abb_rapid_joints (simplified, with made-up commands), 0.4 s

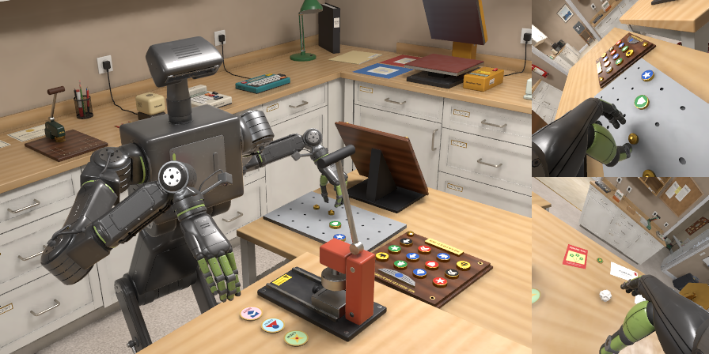R joints 71 43 -45 112 -125 103 -131, 504 -204 1115, 0 0 -100, 100 0 0, 96, tips 15 -12 123, 21 106 124, 4 106 125, -13 107 122, -28 104 102. L joints -50 8 86 107 83 -83 -57, -1 558 863, -1 -1 -100, -99 -16 1, 35, tips 15 -22 124, 23 -72 125, 6 -72 126, -10 -40 66, -21 -39 59. Torso joints 451. Base. Camera 1467 -764 1822, -75 53 -40, 59 80 -4
T_ROB_R: MoveAbsJ [70.9,43.1,-44.6,112.3,-125.2,103.3,-131.1], v10, fine, tool0;
T_ROB_R: g_MoveTo 96.0;
T_ROB_R: Set_thumb [15.0,-12.1,123.1];
T_ROB_R: Set_index [21.1,105.7,124.2];
T_ROB_R: Set_middle [4.0,106.3,125.3];
T_ROB_R: Set_ring [-12.5,106.7,121.6];
T_ROB_R: Set_little [-28.1,104.4,102.2];
T_ROB_L: MoveAbsJ [-49.8,8.1,86.1,106.6,83.0,-83.2,-57.2], v10, fine, tool0;
T_ROB_L: g_MoveTo 34.5;
T_ROB_L: Set_thumb [14.6,-22.2,124.2];
T_ROB_L: Set_index [23.3,-71.7,125.3];
T_ROB_L: Set_middle [6.0,-71.8,125.6];
T_ROB_L: Set_ring [-9.7,-39.8,66.3];
T_ROB_L: Set_little [-21.2,-38.7,59.4];
Set_torso [451.3];
Set_base [0.0,0.0,0.0];

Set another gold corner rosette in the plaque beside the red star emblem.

T_ROB_R: Set_thumb [14.9,-12.0,123.1];
T_ROB_L: MoveAbsJ [-47.9,7.0,83.5,103.9,81.0,-80.9,-60.6], v80, fine, tool0;
T_ROB_L: g_MoveTo 34.7;
T_ROB_L: Set_thumb [14.7,-22.3,124.2];
T_ROB_L: Set_index [24.1,-72.1,125.4];
T_ROB_L: Set_middle [6.4,-72.5,125.6];
T_ROB_L: Set_ring [-9.8,-39.8,66.3];
T_ROB_L: Set_little [-20.7,-38.6,58.7];
